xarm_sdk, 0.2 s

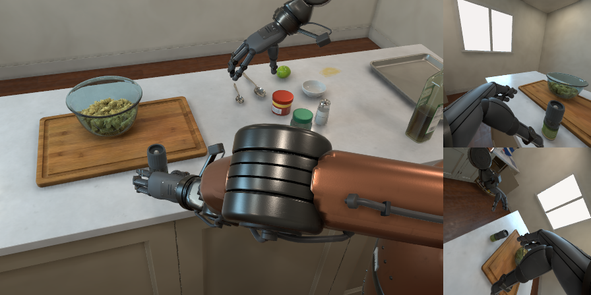R 559 -164 309, 17 -4 -99, 62 78 8, 81, tips 13 -10 103, 18 89 104, 3 90 105, -11 90 102. L 638 97 171, 52 -63 -57, -81 -57 -11, 81, tips 13 10 103, 18 -89 104, 3 -90 105, -11 -90 102. Camera 250 555 765, 36 -66 -66, -87 -49 2
right.set_servo_cartesian([558.8, -164.0, 309.1, 175.6, 8.9, 141.1])
right.set_gripper_position(850)
right.move_thumb(12.5, -10.3, 103.3)
right.move_index(17.7, 89.0, 104.3)
right.move_middle(3.3, 89.6, 105.3)
right.move_ring(-10.5, 89.9, 102.2)
left.set_servo_cartesian([637.8, 97.0, 170.8, -169.5, -54.3, -63.5])
left.set_gripper_position(850)
left.move_thumb(12.6, 10.3, 103.3)
left.move_index(17.7, -89.0, 104.3)
left.move_middle(3.4, -89.5, 105.3)
left.move_ring(-10.6, -90.1, 102.1)

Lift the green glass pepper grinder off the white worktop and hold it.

right.set_servo_cartesian([559.2, -160.9, 303.7, 175.2, 9.9, 148.5])
left.set_servo_cartesian([649.7, 82.8, 138.9, -170.6, -62.5, -58.5])
